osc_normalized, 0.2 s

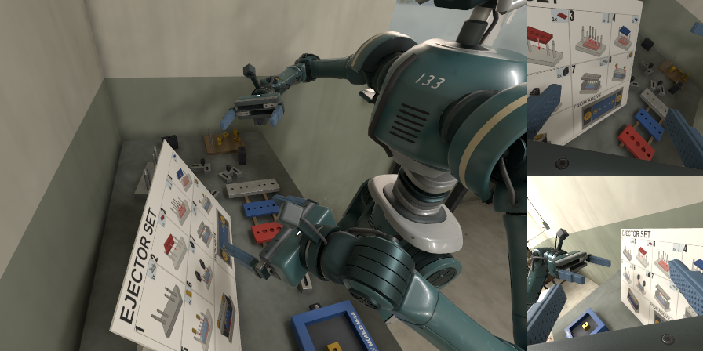R 429 -65 1162, 36 93 -4, 90 -36 -26, 110. L 429 189 1093, 52 -75 -40, -71 -65 28, 110. Base. Camera 484 503 1424, -14 -80 -58, -99 12 7

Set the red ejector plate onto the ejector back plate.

[-0.161, 0.234, -0.239, -0.229, -0.039, 0.299, -1.00, 0.000, 0.000, 0.000, 0.000, 0.000, 0.000, -1.00, 0.000, 0.000, 0.000]
